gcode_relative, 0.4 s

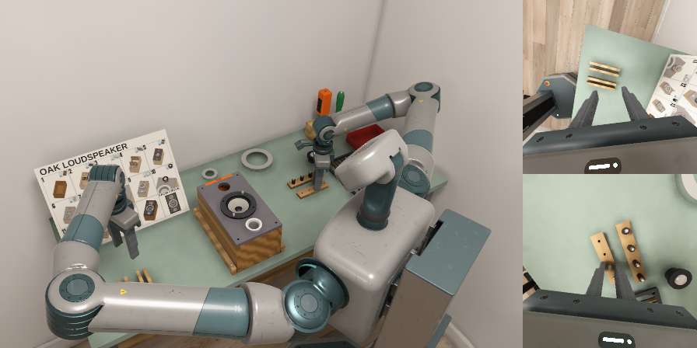R 424 -402 829, 0 0 -100, 64 -77 0, 22. L 600 303 988, 0 0 -100, 100 5 0, 56. Base. Camera -169 681 1990, 46 -58 -68, -77 -64 2

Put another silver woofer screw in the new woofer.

T1 G91 G1 X0.0 Y0.0 Z-0.3 A0.0 B0.0 C0.0 S19.0
